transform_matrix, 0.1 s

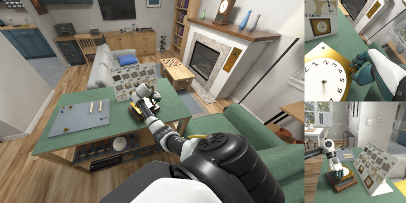R 513 -393 97, 0 0 -100, 10 -100 0, 13, tips 10 32 124, 27 60 125, 5 59 124, -10 43 56, -22 42 51. Base. Head -35 46. Camera 56 -50 698, 57 -40 -72, -58 -81 0
matrix: 0.995 0.096 0.000 0.513 0.096 -0.995 -0.001 -0.393 0.000 0.001 -1.000 0.097; gripper: 0.013; thumb: 0.010 0.032 0.124; index: 0.027 0.060 0.125; middle: 0.005 0.059 0.124; ring: -0.010 0.043 0.056; little: -0.022 0.042 0.051
base: 0.000 0.000 0.000
head: -0.619 0.800

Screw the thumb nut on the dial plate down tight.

matrix: 0.999 0.048 0.002 0.515 0.048 -0.999 -0.001 -0.393 0.002 0.001 -1.000 0.097; gripper: 0.000; thumb: 0.026 0.068 0.106; index: 0.020 0.040 0.116; middle: 0.005 0.046 0.117; ring: -0.010 0.044 0.055; little: -0.021 0.041 0.051
